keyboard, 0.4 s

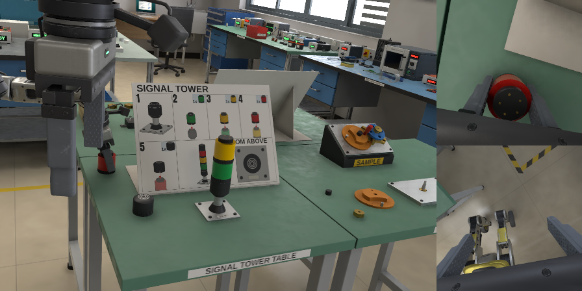R -120 178 408, 0 100 0, 5 0 -100, 110. L -260 515 1150, 23 97 11, 43 0 -90, 49. Base. Camera 539, 4 35 94, 99 -11 0

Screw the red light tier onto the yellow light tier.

L> a4 r7 s2 x6
